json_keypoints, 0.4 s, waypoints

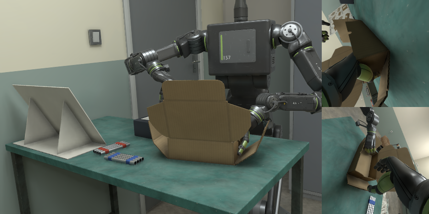R 473 -161 169, 29 6 -96, 15 98 10, 60, tips 15 10 124, 21 84 125, 4 85 125, -12 85 122, -28 87 109. L 521 96 23, 77 10 -63, -2 99 13, 0, tips 12 -34 124, 22 -48 125, 5 -46 125, -12 -45 121, -27 -49 109. Base. Camera 1549 375 399, -86 -46 -19, -46 88 -6
{"right": {"points": [438.3, -167.7, 283.5, 466.7, -200.0, 164.6, 478.8, -121.8, 172.9], "thumb": [15.1, 9.7, 124.4], "index": [20.9, 83.9, 125.5], "middle": [4.0, 84.6, 125.0], "ring": [-12.5, 84.6, 121.9], "little": [-27.8, 87.4, 109.0]}, "left": {"points": [428.6, 84.0, 99.0, 520.8, 106.3, 24.7, 521.2, 86.4, 22.0], "thumb": [12.2, -33.6, 124.5], "index": [21.6, -47.6, 124.6], "middle": [4.5, -46.4, 124.6], "ring": [-12.1, -45.2, 120.6], "little": [-27.5, -49.2, 109.1]}, "base": [0.0, 0.0, 0.000]}

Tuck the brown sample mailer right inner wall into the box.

{"right": {"points": [506.5, -268.3, 271.1, 524.8, -276.9, 146.3, 531.5, -200.3, 167.5], "thumb": [15.2, 9.5, 124.4], "index": [20.9, 84.4, 125.5], "ring": [-12.5, 84.5, 121.9], "little": [-28.2, 86.5, 109.0]}, "left": {"points": [426.3, 84.9, 82.2, 519.5, 107.5, 9.4, 520.0, 87.8, 6.5], "thumb": [16.7, -51.4, 119.0], "index": [19.9, -39.0, 121.2], "middle": [4.4, -43.8, 123.1], "ring": [-12.1, -44.9, 120.5], "little": [-27.5, -49.1, 109.1]}, "base": [0.0, -0.1, 0.000]}
